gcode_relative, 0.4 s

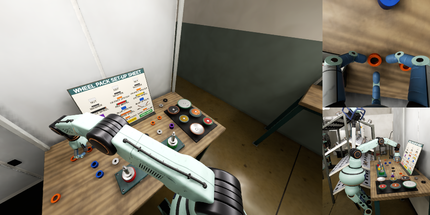R 569 354 867, 0 0 -100, 26 96 1, 47, tips 0 -32 133, 27 16 132, -27 16 132. Base. Head -36 44. Camera 38 161 1536, 58 -43 -69, -59 -80 0

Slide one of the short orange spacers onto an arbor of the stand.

G91 G1 X0.5 Y-1.3 Z-3.7 A0.0 B0.0 C0.0 S45.2
M100 (thumb) 0.0 1.6 0.8
M100 (index) -2.1 -1.7 -0.7
M100 (middle) 2.1 -1.7 -0.7
